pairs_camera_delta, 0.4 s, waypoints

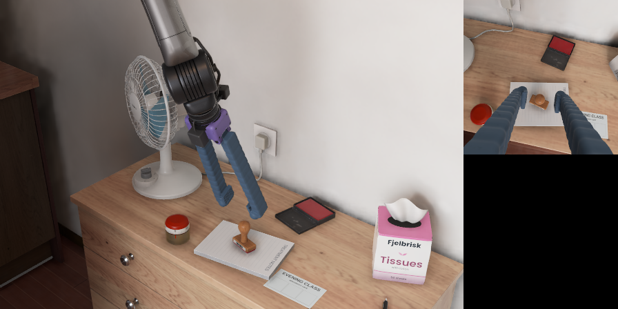R 21 111 1429, 24 63 74, 82 28 -51, 66. Camera 1748, 0 -87 -48

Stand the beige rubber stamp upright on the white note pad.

position x=-7 y=-22 z=-23 rotation rx=+0.3 ry=-0.5 rz=+0.0
